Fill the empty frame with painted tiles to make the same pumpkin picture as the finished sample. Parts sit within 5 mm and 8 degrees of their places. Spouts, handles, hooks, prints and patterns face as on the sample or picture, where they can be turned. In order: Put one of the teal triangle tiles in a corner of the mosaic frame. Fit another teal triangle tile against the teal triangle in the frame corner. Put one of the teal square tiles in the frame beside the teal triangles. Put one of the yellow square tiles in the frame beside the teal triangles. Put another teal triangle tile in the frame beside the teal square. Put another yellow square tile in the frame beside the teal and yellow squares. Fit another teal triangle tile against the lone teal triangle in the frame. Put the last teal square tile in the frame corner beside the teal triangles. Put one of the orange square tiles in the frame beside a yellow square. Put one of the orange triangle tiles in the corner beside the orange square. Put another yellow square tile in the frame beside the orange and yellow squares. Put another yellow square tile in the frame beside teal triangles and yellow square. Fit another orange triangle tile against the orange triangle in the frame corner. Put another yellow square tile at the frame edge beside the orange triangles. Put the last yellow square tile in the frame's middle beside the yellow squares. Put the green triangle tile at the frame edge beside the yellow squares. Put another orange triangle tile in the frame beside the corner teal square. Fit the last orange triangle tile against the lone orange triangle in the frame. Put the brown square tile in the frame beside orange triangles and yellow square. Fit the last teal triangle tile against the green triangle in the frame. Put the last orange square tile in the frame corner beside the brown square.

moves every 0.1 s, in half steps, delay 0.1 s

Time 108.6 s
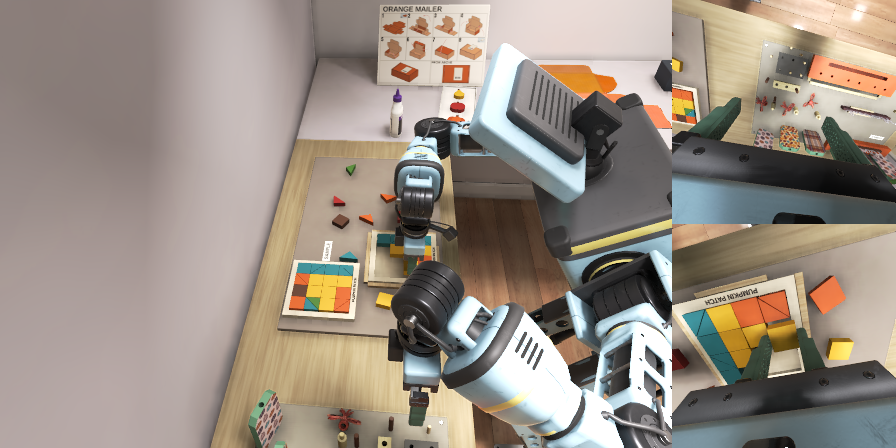C544 R539743459500600500489500401035e560698532 L524680346500600500488500401110e584660311

R496504501500502500500
R491510503
R493516503
R498516502
R503510505
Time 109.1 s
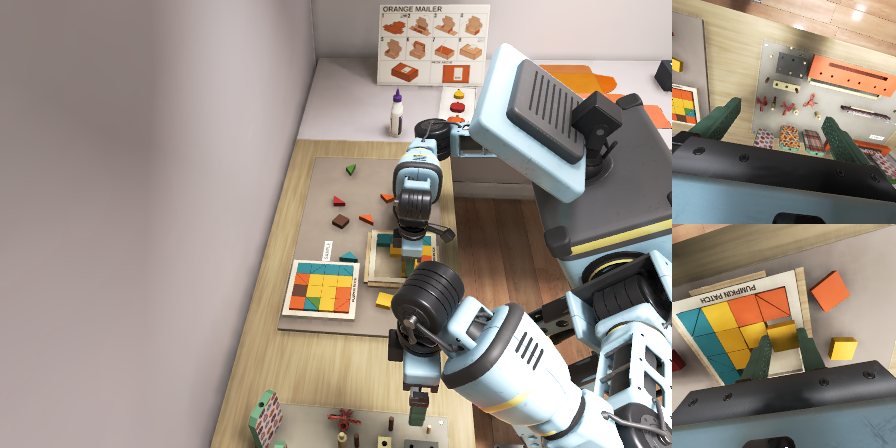C544 R538745459500600500488500401035e560699532 L524680346500600500488500401110e584660311

R505506507
R507510505
R506512501
R504508499
hold
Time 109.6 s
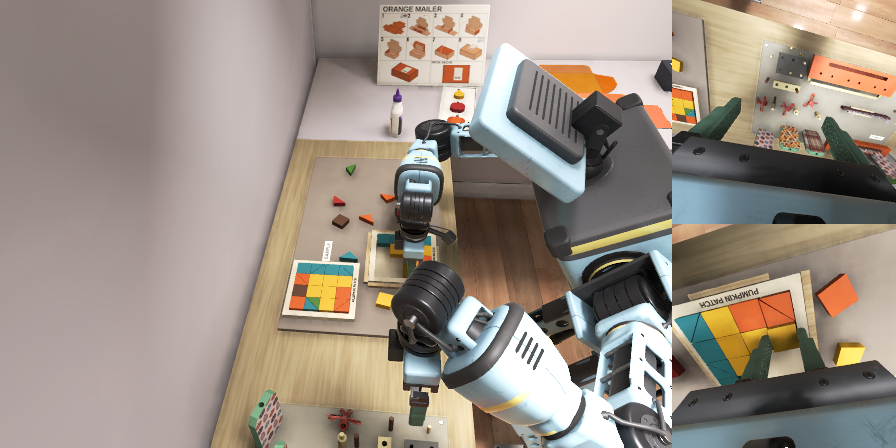C544 R539748460500600500488500401035e561701534 L524680346500600500488500401110e584660311

R500500500
hold
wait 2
R500500500500502500510
R500500500500502500508
hold
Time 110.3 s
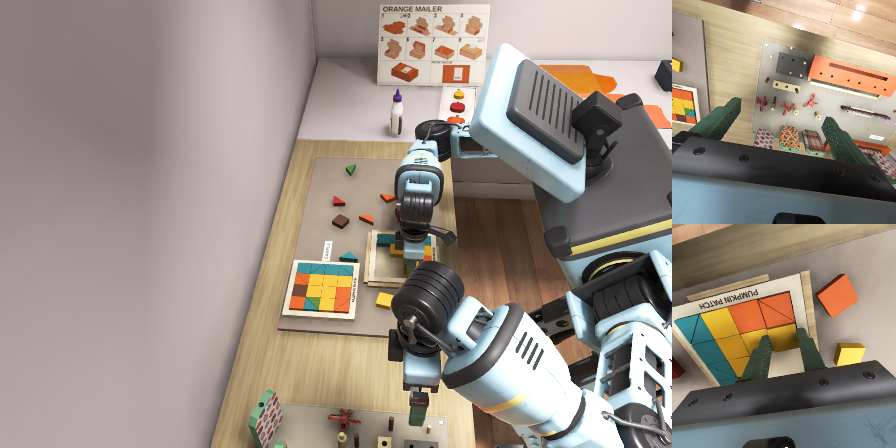C544 R540748460500600500487500401041e561701533 L524680346500600500488500401110e584660311

hold
R495492493500502500504
R486478484500506500500e490480484
R470470463500512500500
R451474439500516500500
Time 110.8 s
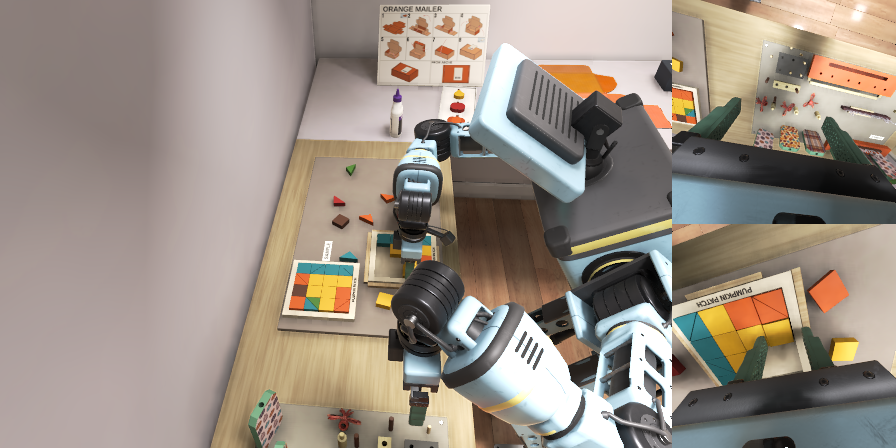C544 R537745458500600500484500401047e560700532 L524680346500600500488500401110e584660311

R441484426500518500500
R439494425500520500500
R448502437500518500500
R464510458500514502500
R482512477500508502500
